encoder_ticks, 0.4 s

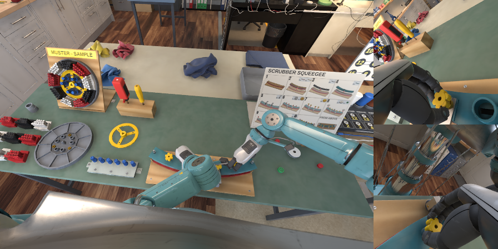R joints 52 38 -78 83 101 -74 -97, 345 -160 91, -2 3 -100, -66 75 3, 20, tips 16 31 123, 24 64 125, 6 68 125. L joints 7 -1 -55 101 -37 -107 87, 323 46 90, 2 2 -100, -73 -68 -3, 20, tips 15 -31 123, 24 -68 125, 6 -63 123. Torso joints 475. Base. Camera 97 10 681, 57 8 -82, 14 -99 0
2634,2482,1163,2995,3194,1203,940,20,16,31,123,24,64,125,6,68,125,2129,2033,1422,3196,1630,827,3040,20,15,-31,123,24,-68,125,6,-63,123,475,0,0,2048

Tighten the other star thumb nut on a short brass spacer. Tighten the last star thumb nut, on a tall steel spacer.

2560,2603,1183,3150,3122,1472,1282,4,18,52,116,22,55,122,5,53,120,2152,2210,1366,3331,1786,1019,2824,4,17,-52,116,22,-52,121,6,-55,121,476,0,0,2048
